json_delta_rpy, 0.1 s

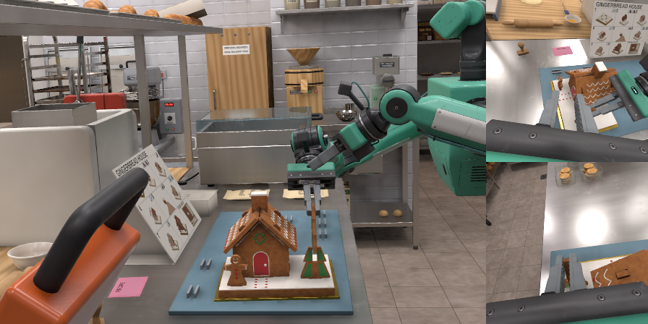R 499 412 200, -4 79 -62, 100 5 0, 8. L 486 506 327, 77 -27 -58, -33 -94 0, 24. Base. Camera 493 1798 582, 11 -98 -19, -99 -11 -5

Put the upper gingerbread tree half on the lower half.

{"right": {"position": {"x": 0.4, "y": 0.1, "z": -2.3}, "grip": 0.00}}
